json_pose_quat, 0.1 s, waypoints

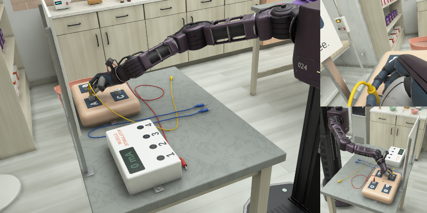R 684 -475 97, 83 -1 -56, -1 -100 -1, 1, tips 14 29 90, 16 48 92, 6 36 54, -8 33 49, -18 33 45. Base. Camera 879 560 582, -36 -79 -49, -89 46 -9
{"arm": {"position": [0.684, -0.475, 0.097], "rotation": [0.001, -0.884, 0.007, -0.468], "gripper": 0.001, "thumb": [0.014, 0.029, 0.090], "index": [0.016, 0.048, 0.092], "middle": [0.006, 0.036, 0.054], "ring": [-0.008, 0.033, 0.049], "little": [-0.018, 0.033, 0.045]}, "base": [0.000, 0.000, 0.000]}

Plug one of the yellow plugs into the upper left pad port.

{"arm": {"rotation": [0.006, -0.884, 0.010, -0.467], "gripper": 0.000, "thumb": [0.017, 0.046, 0.080], "index": [0.020, 0.029, 0.079], "middle": [0.006, 0.037, 0.053], "ring": [-0.009, 0.034, 0.047], "little": [-0.018, 0.034, 0.043]}}
